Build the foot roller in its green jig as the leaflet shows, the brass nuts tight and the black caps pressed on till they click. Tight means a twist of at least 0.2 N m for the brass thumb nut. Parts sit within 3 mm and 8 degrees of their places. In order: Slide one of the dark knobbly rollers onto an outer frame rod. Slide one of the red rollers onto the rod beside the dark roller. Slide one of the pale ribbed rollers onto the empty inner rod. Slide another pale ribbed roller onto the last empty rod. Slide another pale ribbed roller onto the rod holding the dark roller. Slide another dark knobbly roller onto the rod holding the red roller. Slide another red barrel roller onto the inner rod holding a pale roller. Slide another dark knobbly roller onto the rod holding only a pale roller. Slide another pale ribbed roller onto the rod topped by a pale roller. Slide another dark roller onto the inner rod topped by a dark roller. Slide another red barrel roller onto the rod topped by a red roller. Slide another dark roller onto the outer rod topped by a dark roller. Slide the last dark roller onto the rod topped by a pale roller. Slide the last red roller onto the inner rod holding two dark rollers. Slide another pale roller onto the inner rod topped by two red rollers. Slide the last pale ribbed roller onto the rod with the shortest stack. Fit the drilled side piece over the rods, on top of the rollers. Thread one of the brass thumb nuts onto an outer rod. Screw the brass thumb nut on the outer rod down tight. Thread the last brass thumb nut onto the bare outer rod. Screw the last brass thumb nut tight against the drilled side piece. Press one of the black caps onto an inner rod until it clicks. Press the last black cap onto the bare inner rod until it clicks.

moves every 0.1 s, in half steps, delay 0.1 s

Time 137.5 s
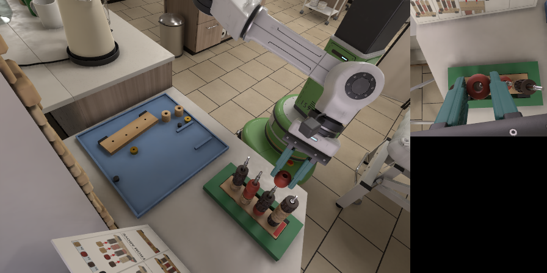C551 R555608309468586462424500564032e512542389

R499536502
R500542500
R502546501
R500548500
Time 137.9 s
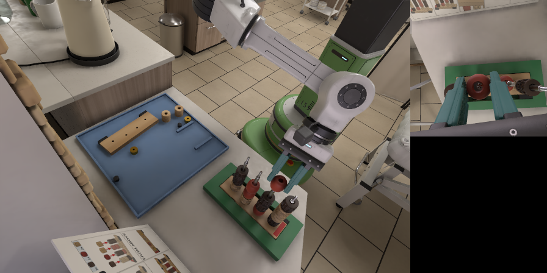C551 R555616309467587462424500564032e513548389

R500544500
R500538500
R501528503500500500510
R500514500500500500506
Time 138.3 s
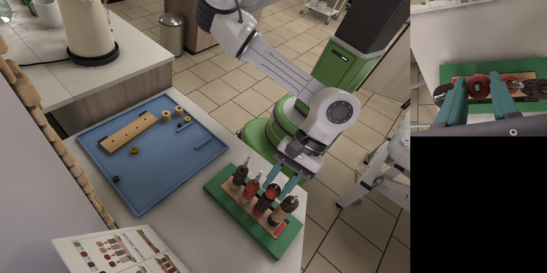C551 R555624309467587462424500565032e514552389

hold
hold
hold
hold
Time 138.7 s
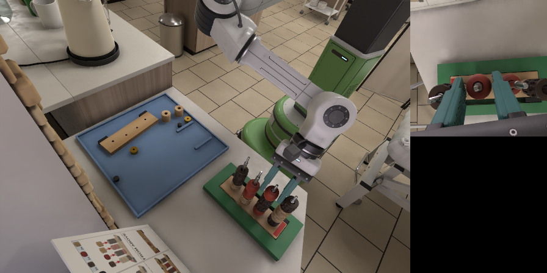C551 R555626309467587462424500565038e514554389

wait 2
R511478512
R519456524
R527440533
R525440538
